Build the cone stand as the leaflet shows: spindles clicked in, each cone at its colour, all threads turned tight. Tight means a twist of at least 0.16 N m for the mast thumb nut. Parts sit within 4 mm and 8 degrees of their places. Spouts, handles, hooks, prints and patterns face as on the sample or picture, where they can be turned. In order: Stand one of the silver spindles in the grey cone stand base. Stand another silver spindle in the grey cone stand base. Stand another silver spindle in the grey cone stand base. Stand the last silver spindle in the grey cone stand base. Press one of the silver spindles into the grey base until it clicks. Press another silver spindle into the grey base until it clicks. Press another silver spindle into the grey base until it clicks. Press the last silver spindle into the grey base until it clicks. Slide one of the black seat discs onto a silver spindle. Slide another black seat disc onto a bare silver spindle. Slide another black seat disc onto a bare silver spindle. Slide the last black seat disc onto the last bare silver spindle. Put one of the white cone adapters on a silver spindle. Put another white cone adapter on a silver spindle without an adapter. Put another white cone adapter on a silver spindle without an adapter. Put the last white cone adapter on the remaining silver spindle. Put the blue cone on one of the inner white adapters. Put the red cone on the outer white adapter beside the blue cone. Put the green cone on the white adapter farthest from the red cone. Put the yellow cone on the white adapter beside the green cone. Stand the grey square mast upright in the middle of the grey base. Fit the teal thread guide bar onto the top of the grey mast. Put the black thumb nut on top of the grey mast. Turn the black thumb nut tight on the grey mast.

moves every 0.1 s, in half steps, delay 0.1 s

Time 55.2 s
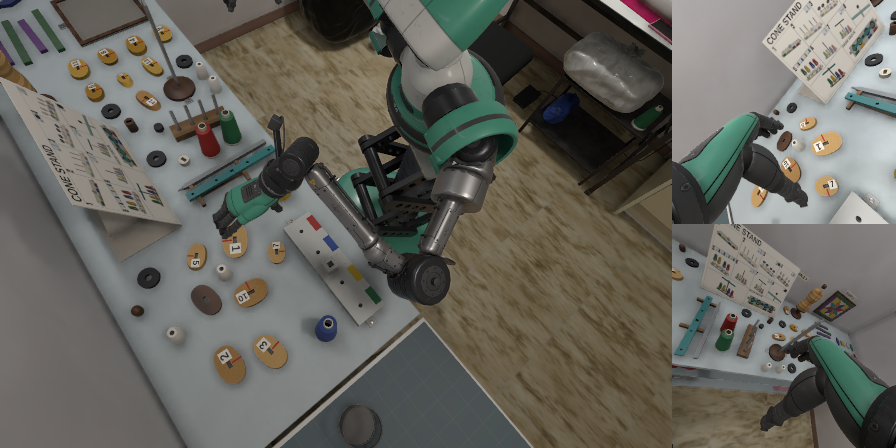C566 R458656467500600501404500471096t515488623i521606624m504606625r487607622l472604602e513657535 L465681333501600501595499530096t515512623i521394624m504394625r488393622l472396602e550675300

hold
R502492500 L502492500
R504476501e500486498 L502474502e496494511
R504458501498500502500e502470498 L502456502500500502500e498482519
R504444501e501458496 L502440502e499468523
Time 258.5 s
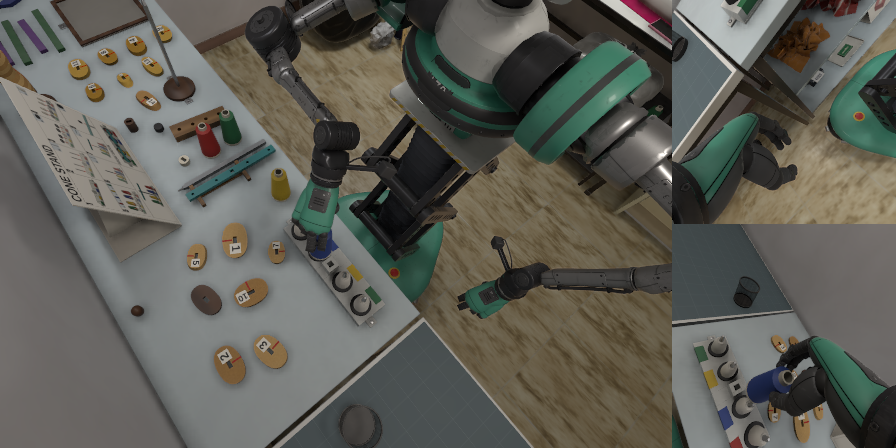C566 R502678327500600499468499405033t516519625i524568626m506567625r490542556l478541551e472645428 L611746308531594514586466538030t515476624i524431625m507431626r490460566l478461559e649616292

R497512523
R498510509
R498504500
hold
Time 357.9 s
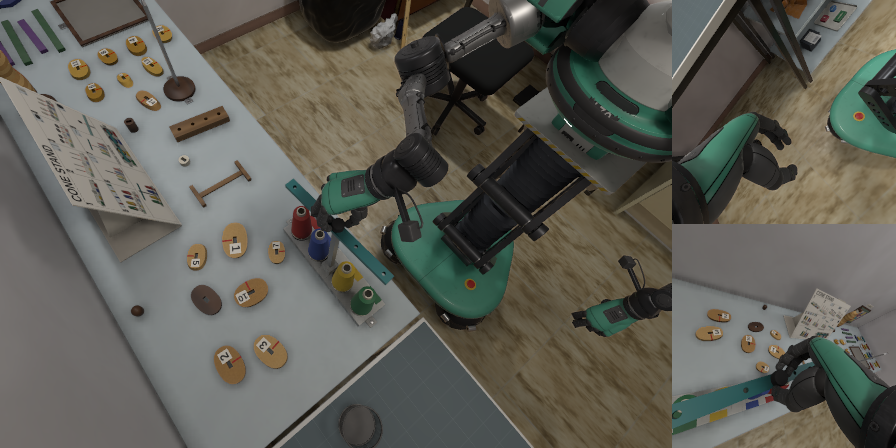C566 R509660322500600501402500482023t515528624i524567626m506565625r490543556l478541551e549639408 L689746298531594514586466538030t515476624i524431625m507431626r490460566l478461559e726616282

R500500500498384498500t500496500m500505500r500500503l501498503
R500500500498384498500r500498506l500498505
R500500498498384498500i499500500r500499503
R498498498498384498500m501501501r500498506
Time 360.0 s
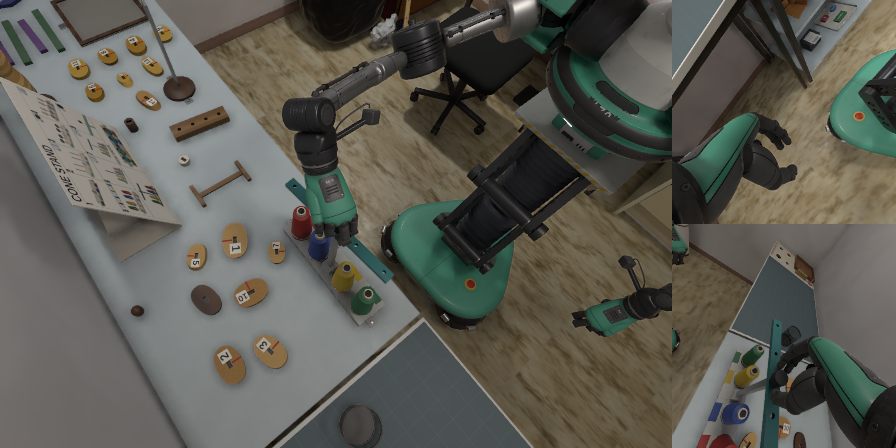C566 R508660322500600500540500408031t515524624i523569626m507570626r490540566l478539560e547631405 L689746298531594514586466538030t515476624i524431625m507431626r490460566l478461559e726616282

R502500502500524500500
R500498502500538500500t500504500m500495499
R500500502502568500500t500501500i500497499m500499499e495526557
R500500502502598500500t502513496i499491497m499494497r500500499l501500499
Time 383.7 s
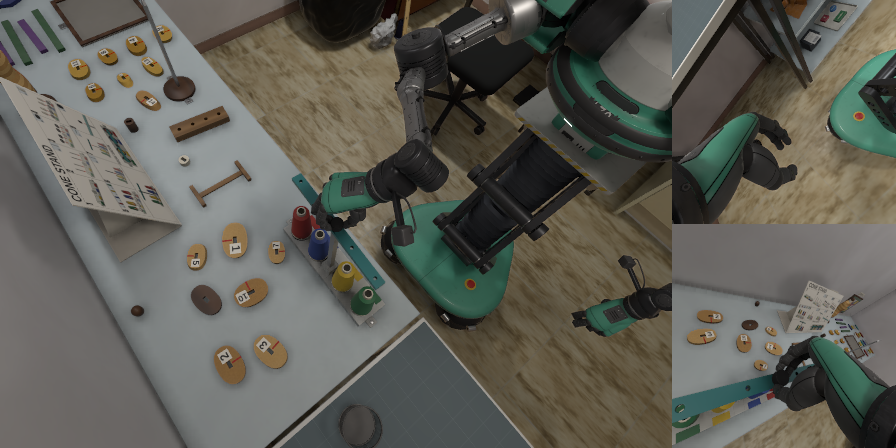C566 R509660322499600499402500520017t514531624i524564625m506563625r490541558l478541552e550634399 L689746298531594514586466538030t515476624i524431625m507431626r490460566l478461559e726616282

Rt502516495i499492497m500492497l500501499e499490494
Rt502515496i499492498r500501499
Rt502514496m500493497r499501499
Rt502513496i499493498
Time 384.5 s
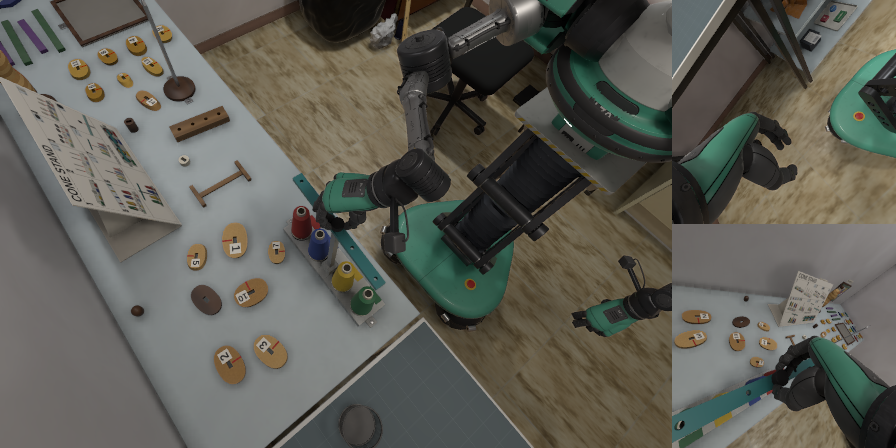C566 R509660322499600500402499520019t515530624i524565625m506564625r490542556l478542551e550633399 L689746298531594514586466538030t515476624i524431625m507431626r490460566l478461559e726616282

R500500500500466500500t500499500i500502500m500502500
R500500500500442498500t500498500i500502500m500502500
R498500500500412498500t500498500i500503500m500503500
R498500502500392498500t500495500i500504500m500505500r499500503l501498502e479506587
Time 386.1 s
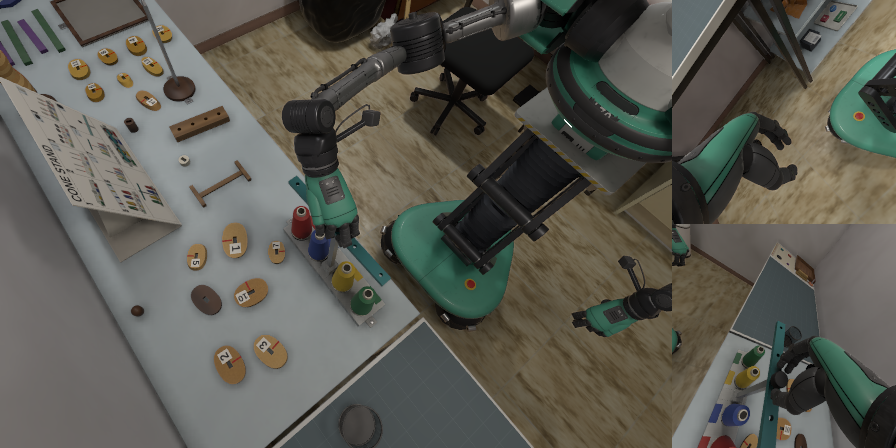C566 R509660322500600500542500409032t515524624i524570625m506571625r490540566l478540559e546628406 L689746298531594514586466538030t515476624i524431625m507431626r490460566l478461559e726616282

Rt500502500i500497500m500497500
R500500500500506500500t500505500i500495500m500495500
R500500500500514500500i500495500
R500500502500526500500t500504500i500495500m500495500
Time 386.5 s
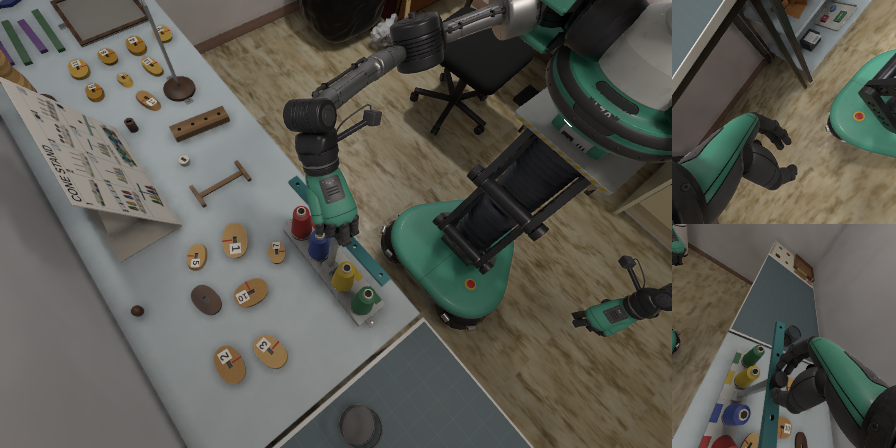C566 R509660322500600500538500407024t515527624i524566625m506567625r490540566l479539560e546629407 L689746298531594514586466538030t515476624i524431625m507431626r490460566l478461559e726616282

R501500504500538500500t500501500i500499500m500499500
R498500502500562502500t502515496i498492498m500493498r500501499l500500499e493518557
R498502502500586502500t503527490i498487496m500488495r500500497l500500497
R500500502500598500500t503522493i498489497m500490496
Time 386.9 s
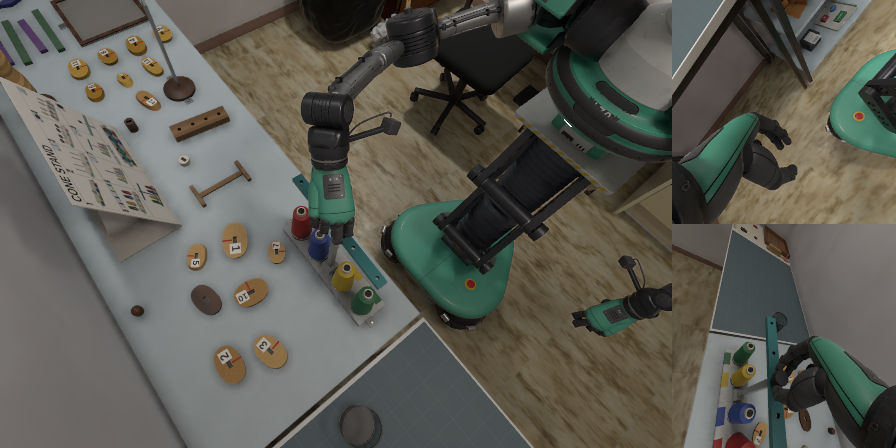C566 R509660322499600500498500400018t514531624i524564625m506563625r490540565l479539559e544633417 L689746298531594514586466538030t515476624i524431625m507431626r490460566l478461559e726616282

R502500502500600500500t503521493i498488496r500500497
R502500500500602500500t503522492i498487496m499490496r500500497l501501497
R502500498500602500500m499491496
R500500498500602500500t504521492i498488496r500500497
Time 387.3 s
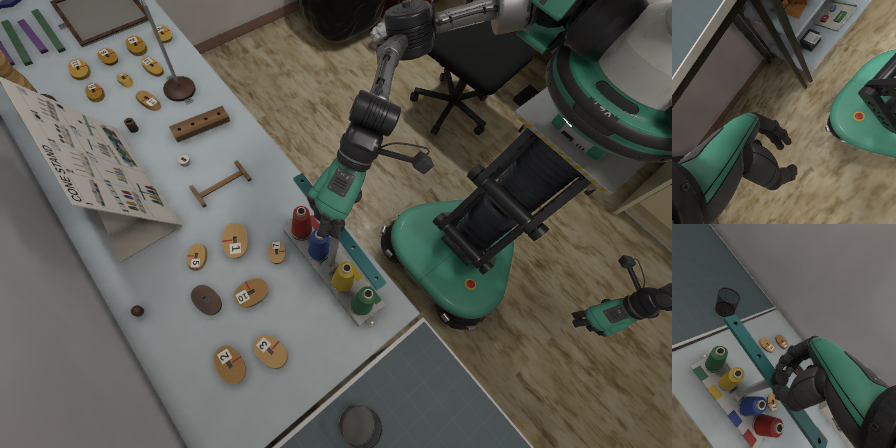C566 R509660322500600500434500425017t514531624i525564625m506563625r491540561l479540555e545634421 L689746298531594514586466538030t515476624i524431625m507431626r490460566l478461559e726616282

R500500500502596500500t504519493i497489496m500492496r500500497l500500498
R500498500502564500500t504517495m500493497l500500498
Rt503516495i498490497r499501498l500500498
Rt503517494l500501498
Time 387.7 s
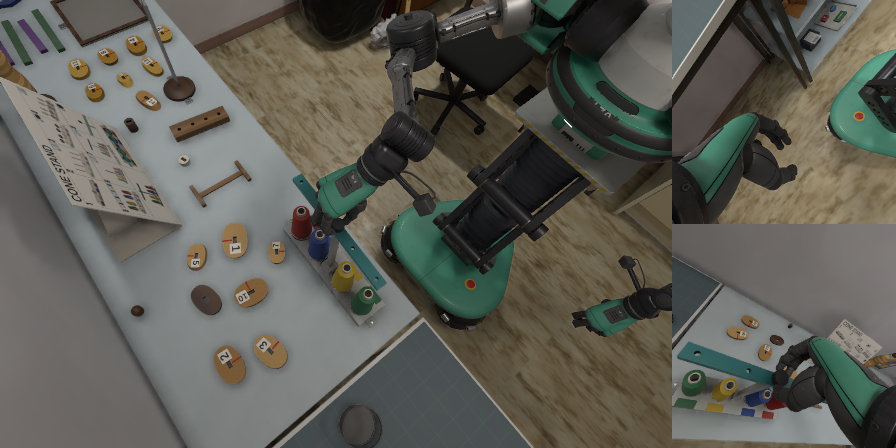C566 R509660322500600500408500461018t515531624i523564625m505562624r491540558l479540553e546634414 L689746298531594514586466538030t515476624i524431625m507431626r490460566l478461559e726616282

R500500502500500500500r499501499
hold
R500498500t502517494r500501499l500501499
R500498500500520500500
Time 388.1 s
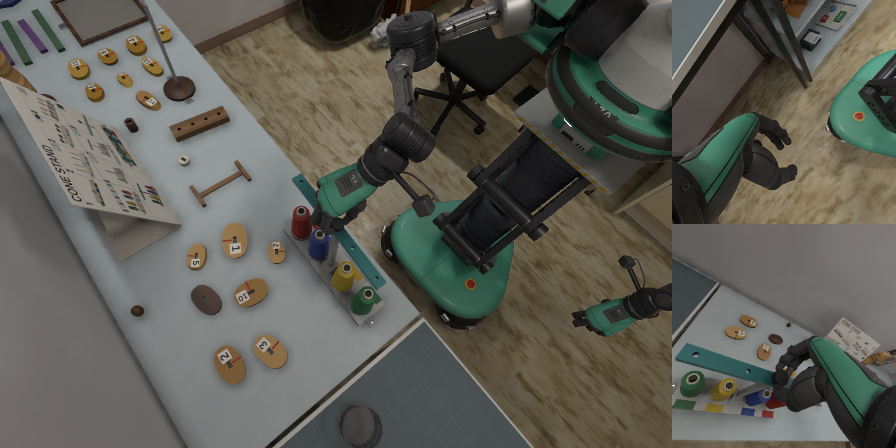C566 R509660322500600500408500461017t515531623i524564625m505563624r490541557l479541551e546634414 L689746298531594514586466538030t515476624i524431625m507431626r490460566l478461559e726616282

R500500500502554500500e507490457
R502500500502582500500t502518494i498489496r500502499
R502498498502594502500
R504498499500576502500
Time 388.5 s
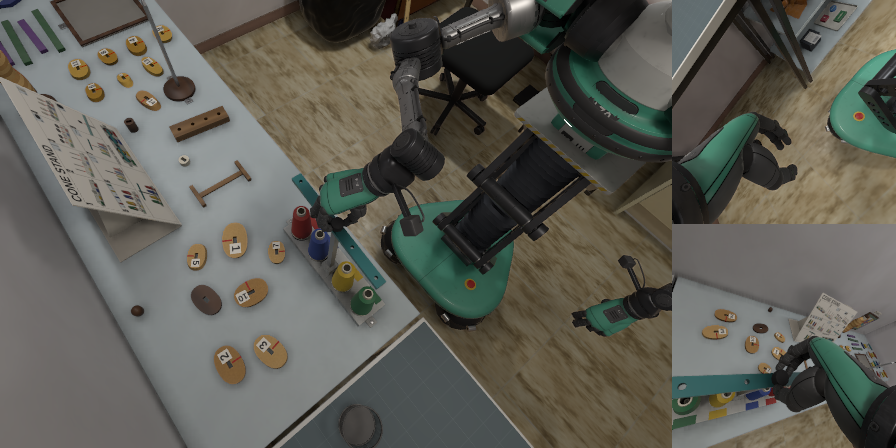C566 R509660322500600500400500508017t514531623i524564625m505563624r490543556l478542551e548633402 L689746298531594514586466538030t515476624i524431625m507431626r490460566l478461559e726616282

R502498500500540502500
Rt504520494i498488497m500492497
hold
hold
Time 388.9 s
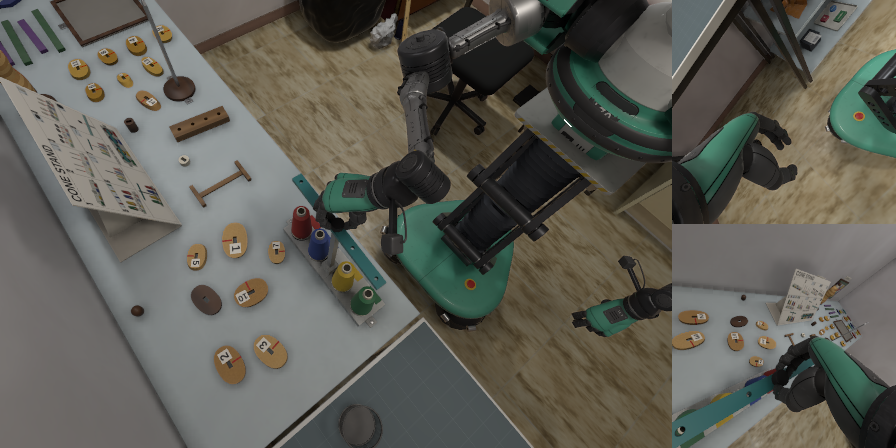C566 R509660322499600500403500525017t514531624i524564625m505563624r490543556l478542551e550632398 L689746298531594514586466538030t515476624i524431625m507431626r490460566l478461559e726616282

hold
R502500500500494500500t502514496i498491497m500494498
R500500500500486500500t501505499i499497499m500498499
R498500500500472500500t500499500i500501500m500501500
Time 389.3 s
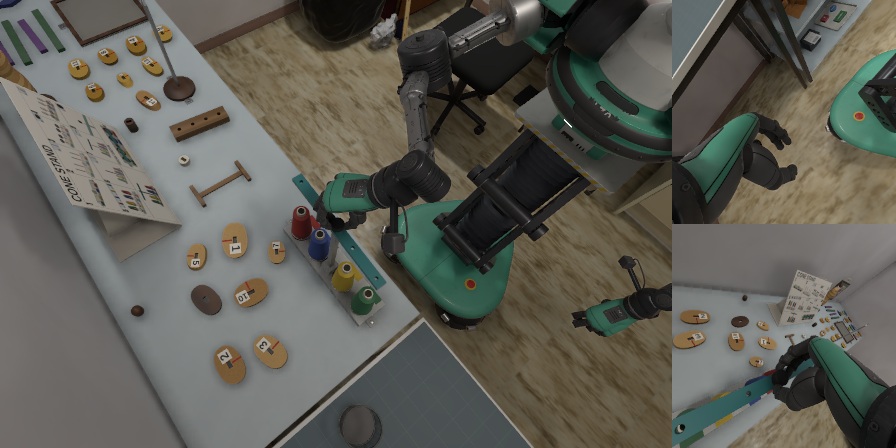C566 R509660322499600500402499521018t515530624i524565625m505563625r490543556l478542551e550632399 L689746298531594514586466538030t515476624i524431625m507431626r490460566l478461559e726616282

R498500500500456498500t500499500i500501500
R498500500500432498500t500499500i500502500m500502500e481504560
R500500500500412498500t499498500i500502500m500502500
R500500502500400500500t499495500i500505500m500506500r500499501l500499501
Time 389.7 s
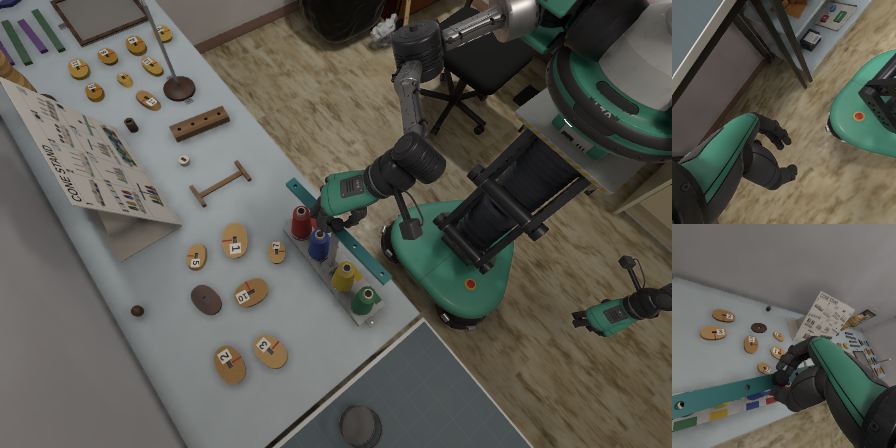C566 R509660322500600500403500478023t515528624i524567626m505565625r490543556l478542551e546633409 L689746298531594514586466538030t515476624i524431625m507431626r490460566l478461559e726616282

R500500502500398500500t500495500r500499502
R498500500498398498500i500502500m501504500r500498506l500499504
R500500498498398498500r500499504l500499504
R500500498498398498500r500497504l501499506
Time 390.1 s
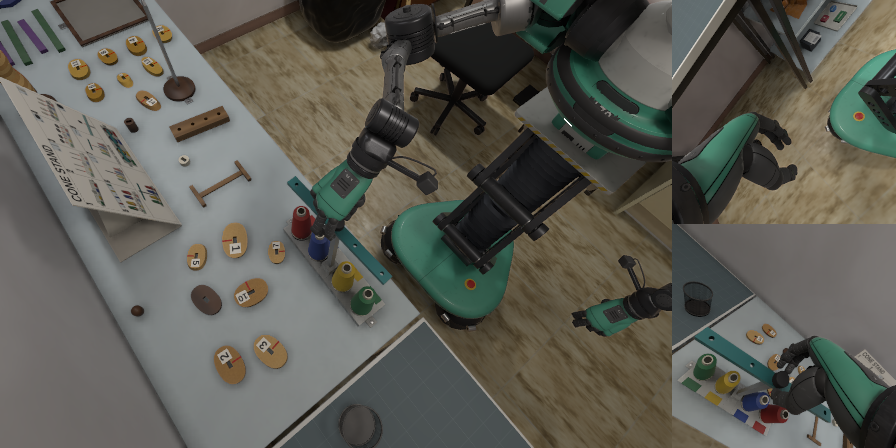C566 R509660322500600501440501420032t515524624i524571626m506570625r490541561l478540554e545634420 L689746298531594514586466538030t515476624i524431625m507431626r490460566l478461559e726616282

R500498500498398498500r500499505
R498498500498398498500l501499504
R498498498498396498500l500500502
R500498498498396498500l500500501
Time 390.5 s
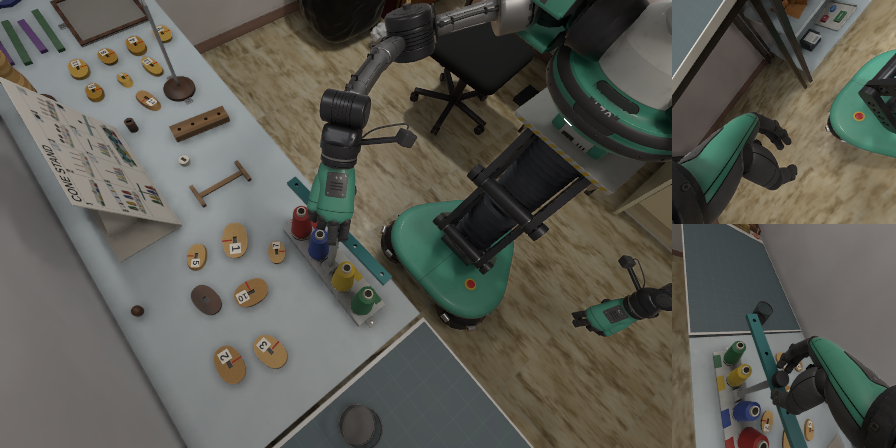C566 R509660322500600501507501400032t515524624i524570626m506570625r490540565l479539559e545632415 L689746298531594514586466538030t515476624i524431625m507431626r490460566l478461559e726616282

R502496498498404498500r500500501
R502498500498436500500
hold
hold
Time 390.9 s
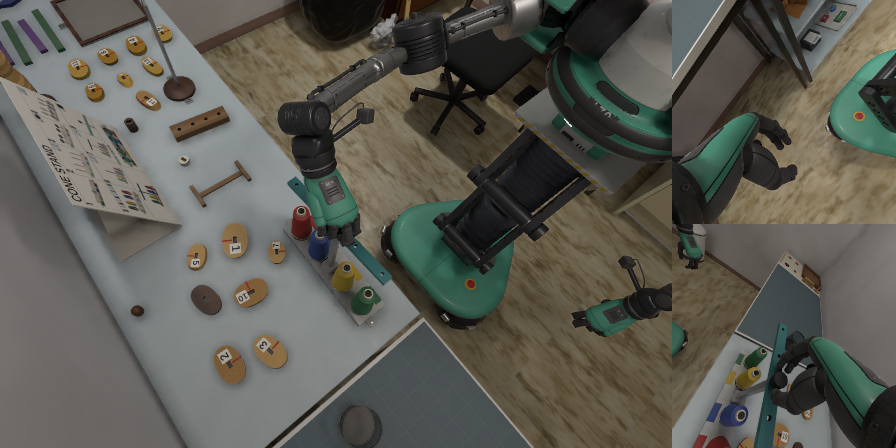C566 R509660321500600499551499414032t515524624i524570626m506571625r490540566l479539559e547626403 L689746298531594514586466538030t515476624i524431625m507431626r490460566l478461559e726616282

hold
hold
hold
hold
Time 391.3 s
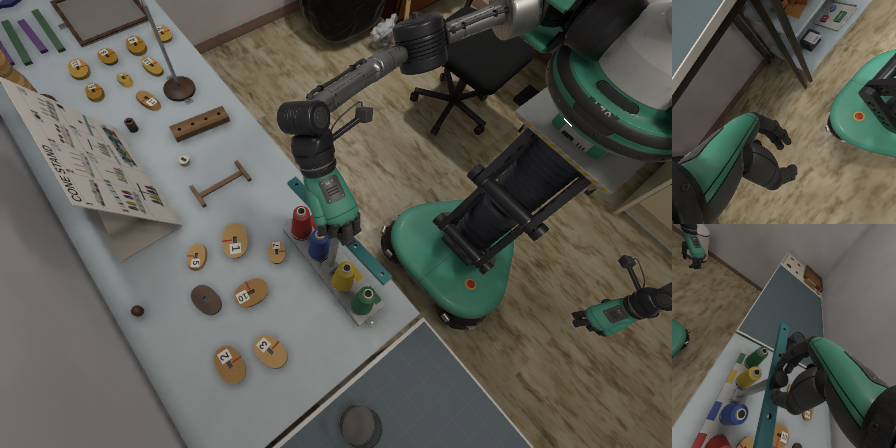C566 R509660322500600500550500414032t515524624i524570626m506571625r490540566l479539559e547626403 L689746298531594514586466538030t515476624i524431625m507431626r490460566l478461559e726616282

R498500500
R498500500
R498500500
hold
R500500500
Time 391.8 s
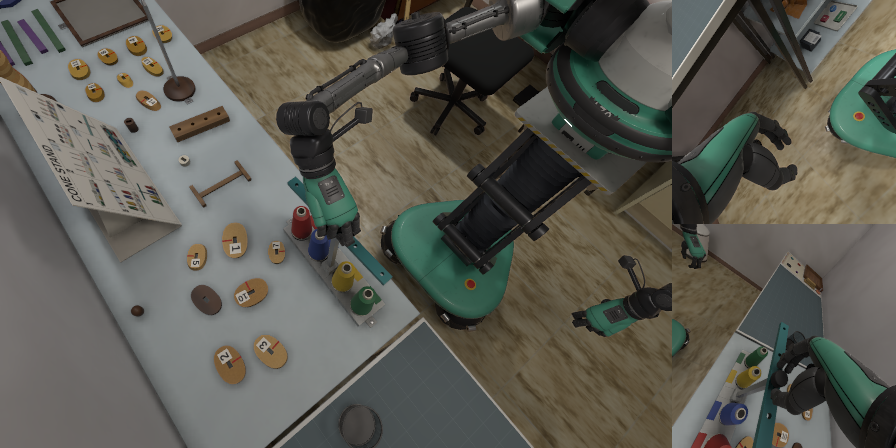C566 R509660322500600500550500414032t515524624i524570626m506571625r490540566l479539559e547626403 L689746298531594514586466538030t515476624i524431625m507431626r490460566l478461559e726616282

hold
R500500500500502500500t500505500i500494500m500496500
R500500502500508500500
R500500502500518500500i500494499m500496500
R500500502500530500500t500504500m500496500e491514539
R498500500502552500500t501505499i499496499m500498500
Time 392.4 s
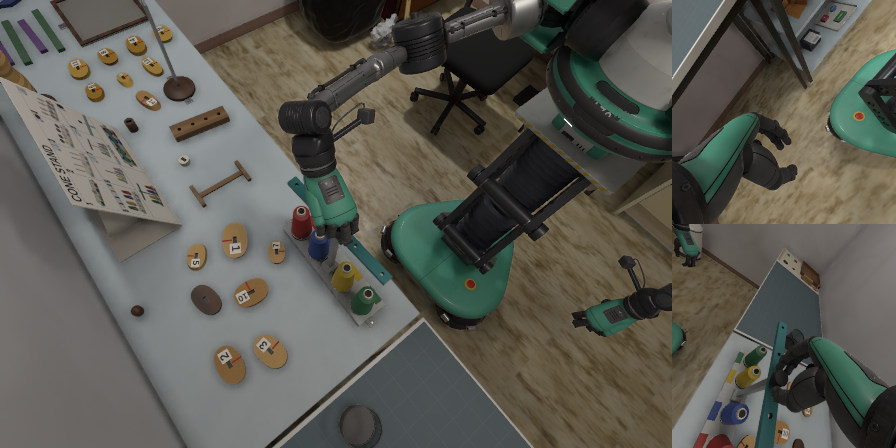C566 R509660322500600500543500410023t515528624i524565625m506566625r490540566l479539559e546628407 L689746298531594514586466538030t515476624i524431625m507431626r490460566l478461559e726616282

R498500502502582500500t502516496i498492498m500494498r500500498l500500498
R500500502500604500500t503518494i498490497m500494497r500500497l501500497
R502500502500612502500t503518494i498489497m500494497
R502500500498590500500t503518493i498487496m500494497r500500497l501501497
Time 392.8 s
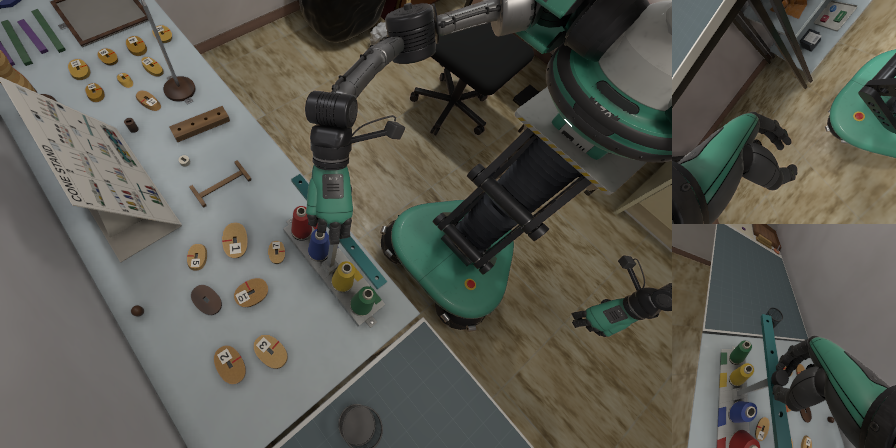C566 R508660322500600500486500401018t514531624i524565625m506563624r490540564l479539557e544632420 L689746298531594514586466538030t515476624i524431625m507431626r490460566l478461559e726616282

R502498498498548500500t503520493i498486496m499493497r500500497
Rt504522492i498485496m499492497l500500498
R500498500500502500500t503518494i498487496m500493497r500500497l500500498
Rt504517494i498488496m500494498l500500498
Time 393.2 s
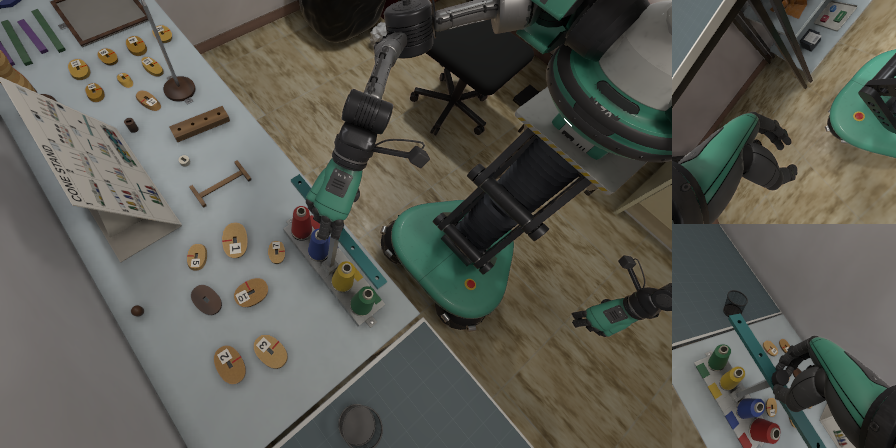C566 R509660322500600500457499410017t514531623i524564626m506563624r490540561l479540555e544633422 L689746298531594514586466538030t515476624i524431625m507431626r490460566l478461559e726616282

Rt503516495i498489496m500496498r500501497l500501498
Rt503514496i498490497l500501498
Rt503513496i498491497m500497499
Rr499501499l500501499
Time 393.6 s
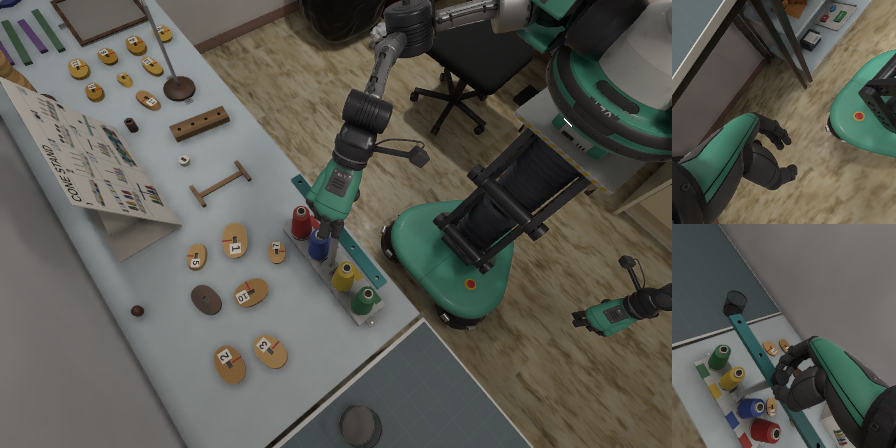C566 R509660322500600499457499410018t514530624i524564625m506563624r490541558l478541552e544633422 L689746298531594514586466538030t515476624i524431625m507431626r490460566l478461559e726616282

R502498500i499491497l500501499
hold
Ri499490497r500501499
Rt503516496i498488497m500494498
hold
R500498502502508500500
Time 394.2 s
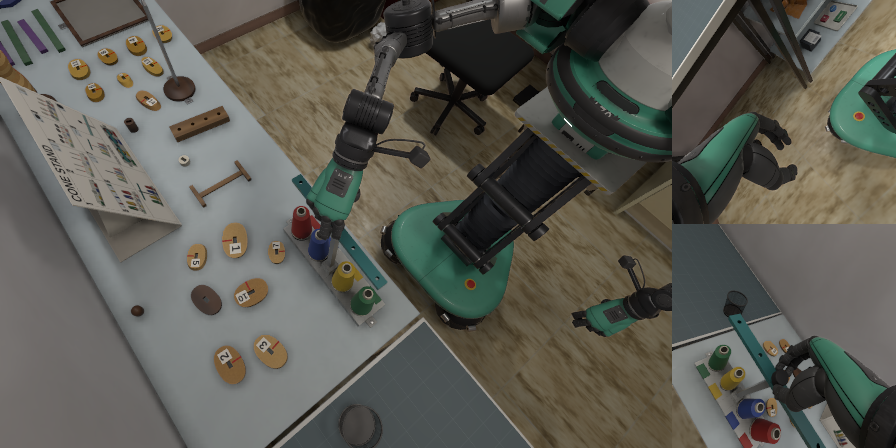C566 R509660322500600499457499410018t515531624i524564626m506563624r490542556l478542551e544633422 L689746298531594514586466538030t515476624i524431625m507431626r490460566l478461559e726616282

R500500502502544500500
R502500502502584500500t502513496i498490497m500497499r500501499
R502500500500608500500t502512496i498491497
R500498500500606502500
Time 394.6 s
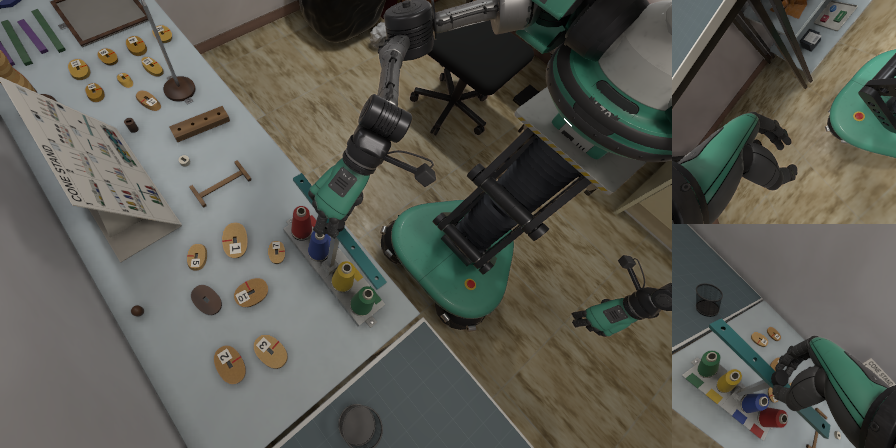C566 R509660322501600500420501439018t514530624i524564626m506563624r490543556l478542551e545633418 L689746298531594514586466538030t515476624i524431625m507431626r490460566l478461559e726616282

R500498500500570502500
R500498500500530502500t503514496i499490497
Ri499491498
Rt503511497i499492498m500498499
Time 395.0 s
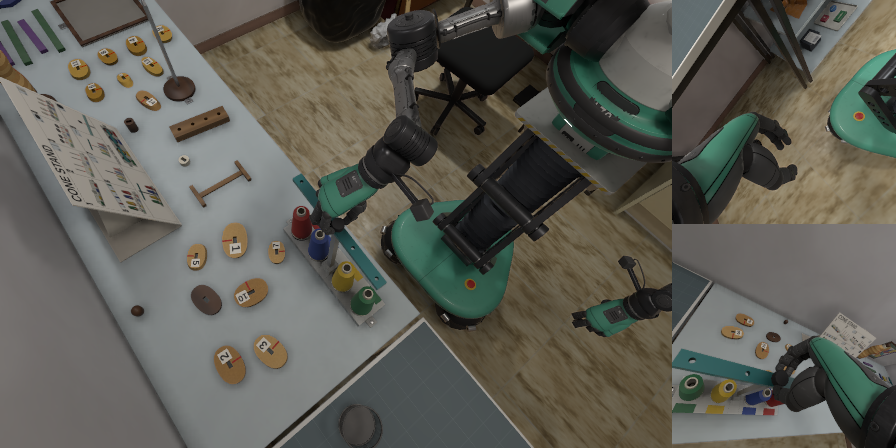C566 R509660322500600499406500467018t514530624i524564626m506563624r490543556l478542551e546633413 L689746298531594514586466538030t515476624i524431625m507431626r490460566l478461559e726616282

hold
hold
Rt503510498
R500498500502520500500
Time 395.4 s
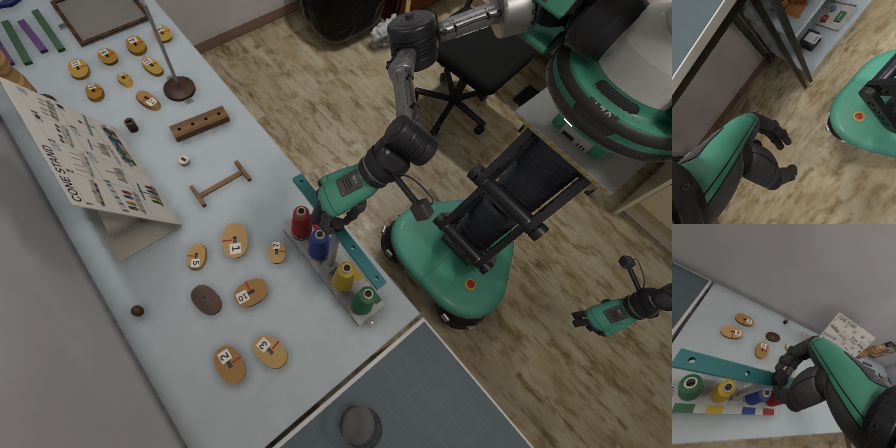C566 R509660322500600500406500467018t515530624i525564626m506563624r490543556l478542551e546633413 L689746298531594514586466538030t515476624i524431625m507431626r490460566l478461559e726616282

R500498500502556500500e508490455
R502498500500582500500
R502498500500592502500m500499500
R504498499502576502500
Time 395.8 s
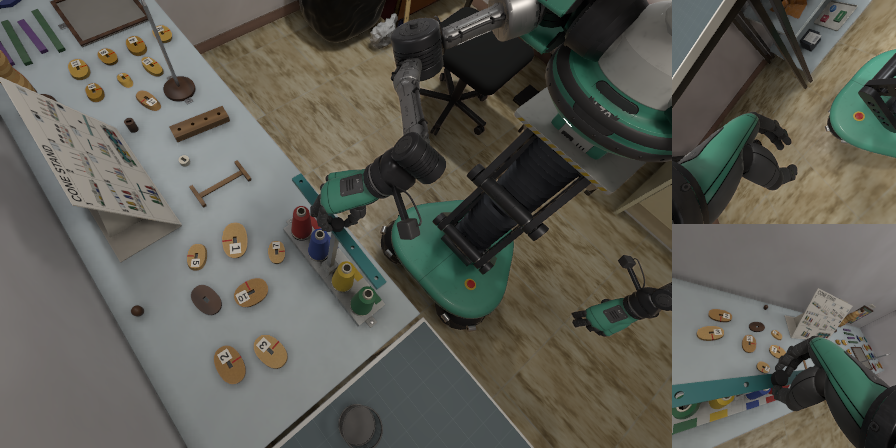C566 R509660322500600499401500513019t515530624i525564626m506563624r490543556l478542551e549632401 L689746298531594514586466538030t515476624i524431625m507431626r490460566l478461559e726616282

R502498500502542502500
R500498502
hold
hold
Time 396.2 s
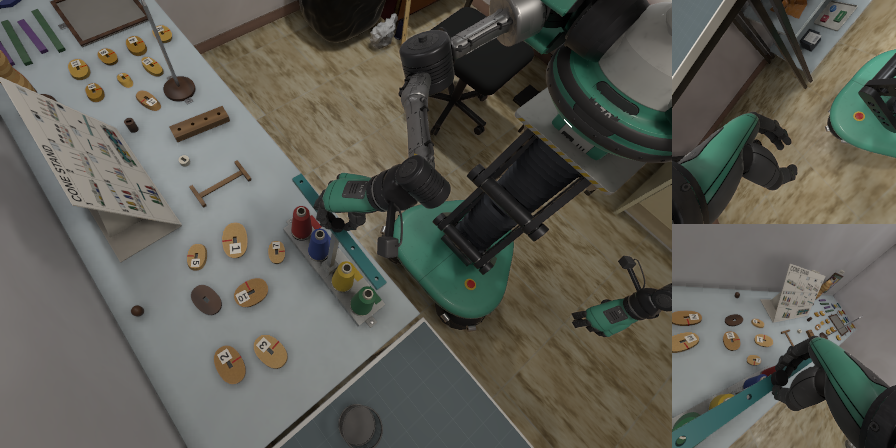C566 R509660322499600500405499531019t515530624i525564626m506563625r490543556l478542551e551631396 L689746298531594514586466538030t515476624i524431625m507431626r490460566l478461559e726616282

Rt502508498i498493498
hold
Rt502506498i499495498
R500498500500494500500t501502500i500498500m500499500
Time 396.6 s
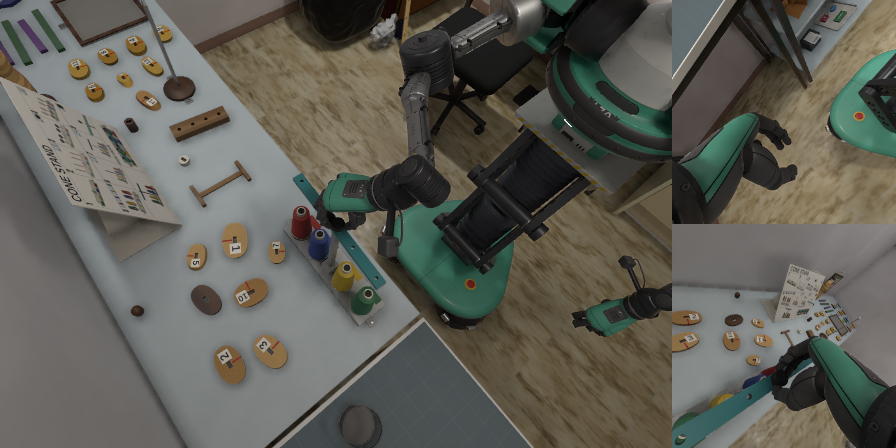C566 R509660322499600500405499531019t515529624i524564626m506563625r490543556l478542551e551631396 L689746298531594514586466538030t515476624i524431625m507431626r490460566l478461559e726616282

R500498500500486498500t500499500i501500500m500501500
R498500500500472498500t500499500i500501500m500502500
R498500500500456500500t500499500i500502500m500503500e484504545
R500500500498432500500t500498500i500503500m500503500
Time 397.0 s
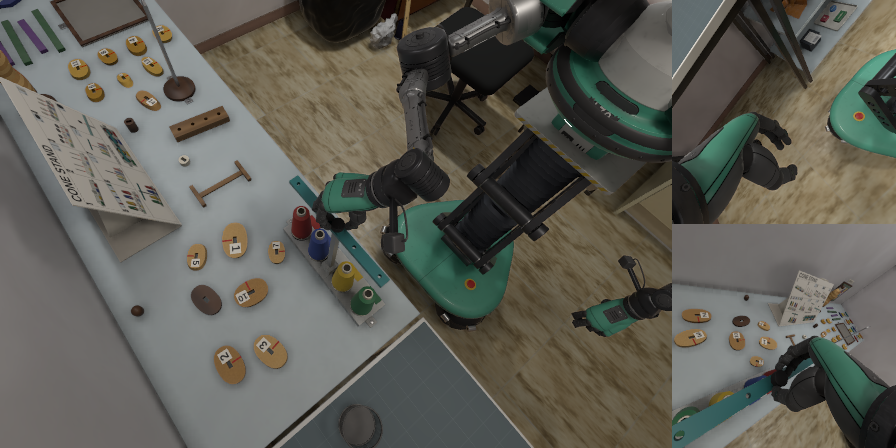C566 R509660322500600501401500513023t515528625i525566626m506565625r490543556l478542551e549632401 L689746298531594514586466538030t515476624i524431625m507431626r490460566l478461559e726616282

R500500500498412498500t500495500i500506500m500505500r500499502l500499501
R498500502500400498500
R498500502500398498500t500497500i499503500r500499505l501498505e484500575
R500498500498398498500r500499504l500499503
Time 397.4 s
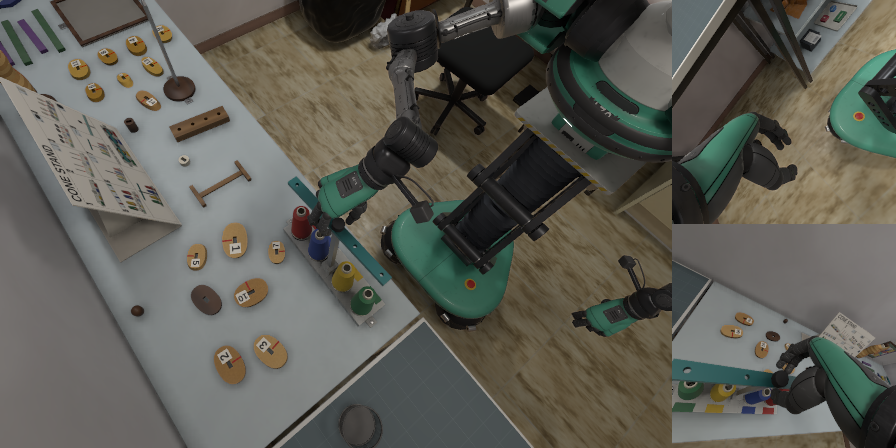C566 R509660322500600501413501451032t515523625i524571626m506570625r490542558l478541552e545633416 L689746298531594514586466539030t515476624i524431625m507431626r490460566l478461559e726616282

R500498500498398498500r500499507l501498506
R500500498498396498500
R498498498498396498500r500499504l501499504
R498498498498398498500r500500502
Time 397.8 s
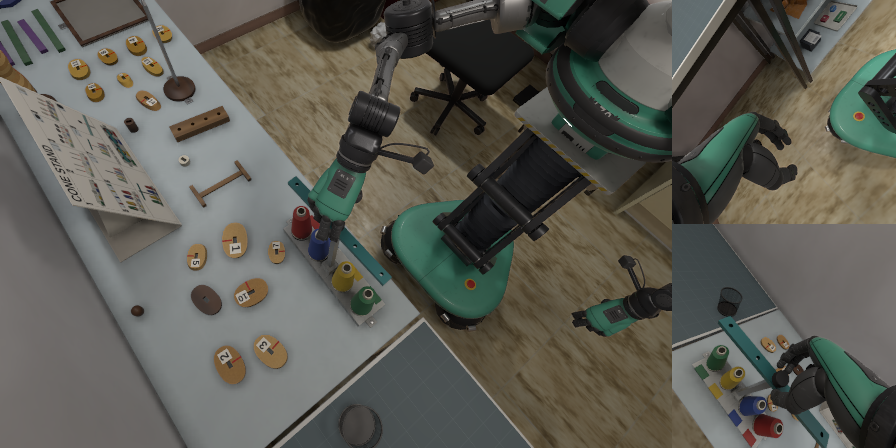C566 R509660322500600501466501406033t515523625i524571626m506570625r490540565l479539558e544632421 L689746298531594514586466538030t515476624i524431625m507431626r490460566l478461559e726616282

R498498498498398498500
R500498498498398498500
R502498500498404498500
R502498500498436500500
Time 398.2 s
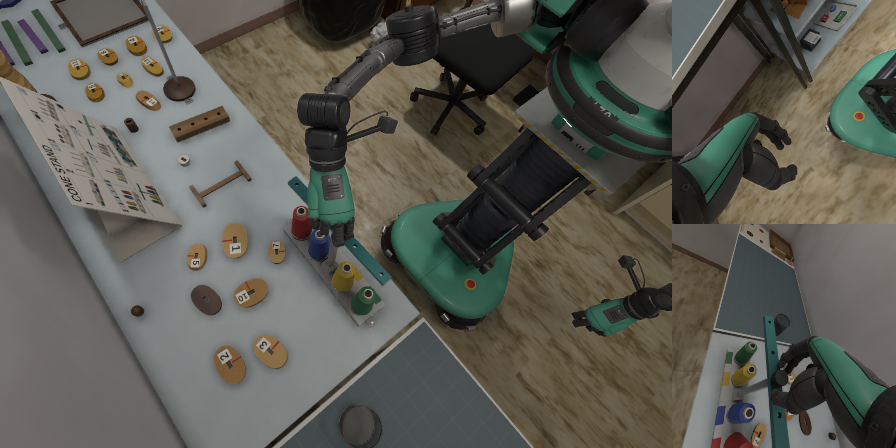C566 R509660322500600500534500406033t515523625i524571626m506570625r490540566l479539559e545629409 L689746298531594514586466538030t515476624i524431625m507431626r490460566l478461559e726616282

R502498500498472500500
hold
hold
hold
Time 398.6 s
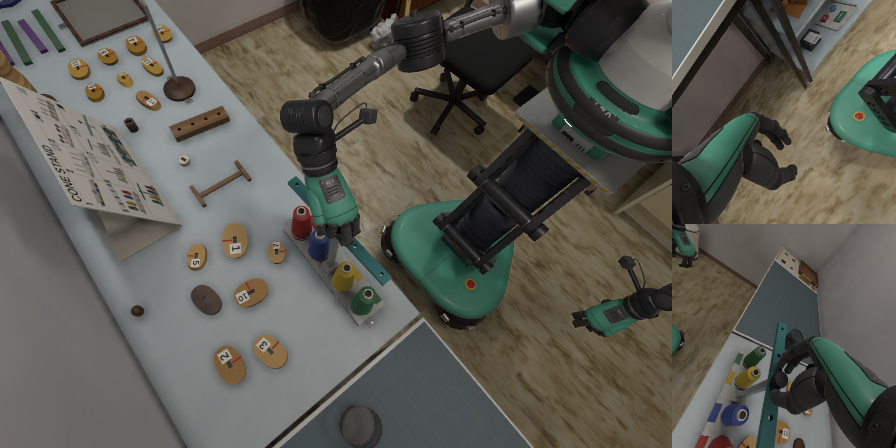C566 R509660322500600499546499411033t515523625i524571626m506570625r490540566l479539559e546627405 L689746298531594514586466538030t515476624i524431625m507431626r490460566l478461559e726616282

hold
hold
R498502500
R496502501
hold
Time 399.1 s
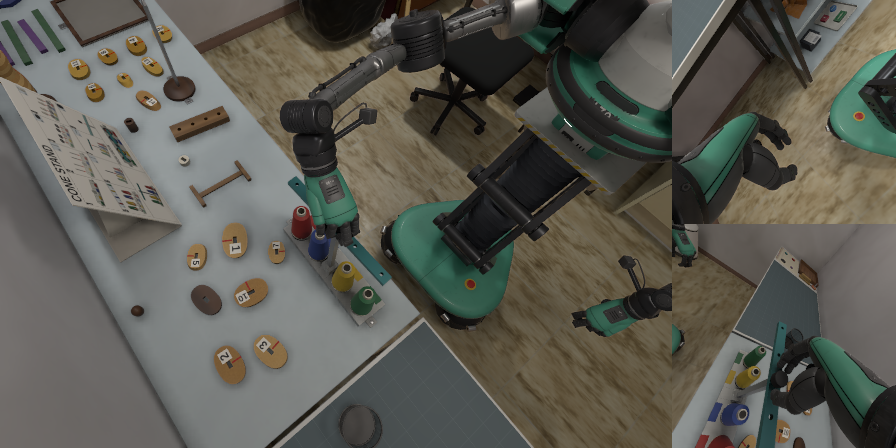C566 R509660322500600500545499411033t515523625i524571626m506570625r490540566l479539559e546627405 L689746298531594514586466538030t515476624i524431625m507431626r490460566l478461559e726616282

hold
hold
R500500500500506500500t500506500i500493500m500496501
R500500500500514500500
R500500502500524500500i500493499m500495500
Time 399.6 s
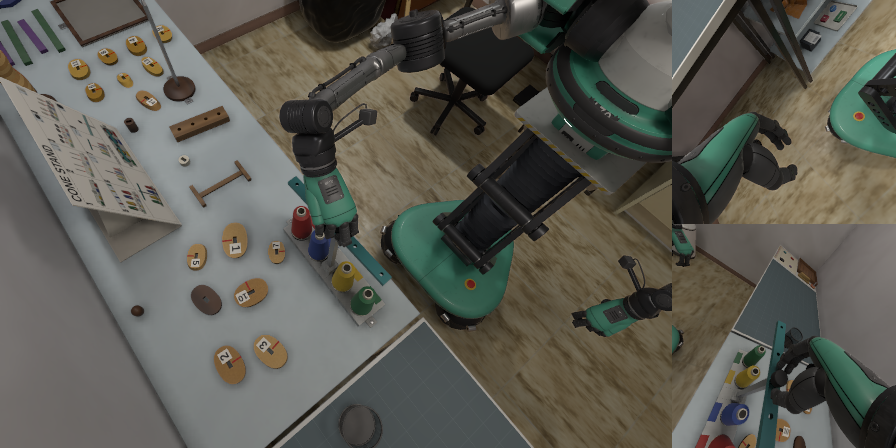C566 R508661322500600500541500409025t515527625i524566626m506567626r490540566l479539559e546628406 L689746298531594514586466538030t515476624i524431625m507431626r490460566l478461559e726616282

R500498502500538500500t501504499i500496499
R500500502502568502500t502515495i499491497m500493497r500500498l500501499e490518566
R500500502502596502500t502518494i498490497m500493497r500500497l501500497
R502500502500610500500t503518494i498489497m500493497
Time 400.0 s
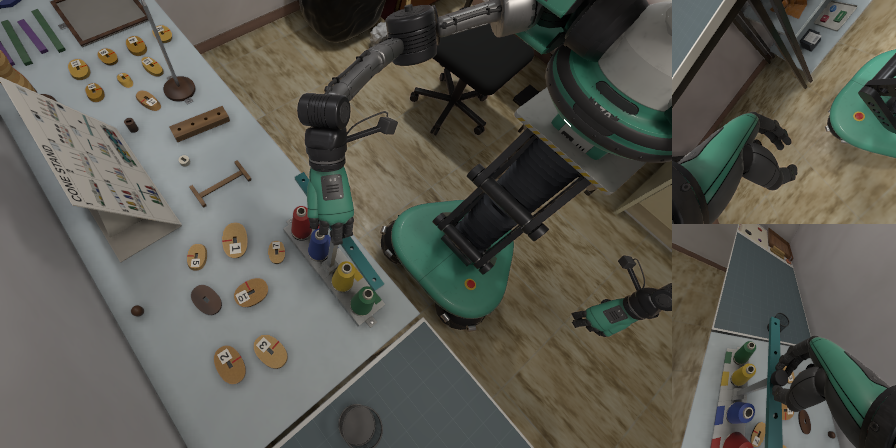C566 R508661322499600501499501400018t514530624i524564625m506563624r490540564l479539558e544631418 L689746298531594514586466538030t515476624i524431625m507431626r490460566l478461559e726616282

R500498502498606500500t503520494i498487496m500493497r500500497l501500497
R500498498498570500500t504522492i498486495m500492496r500500497
R500498498t505523492i497485495m499491496l500500498
Rt506520493i497487496m499492497r500500497l500500498
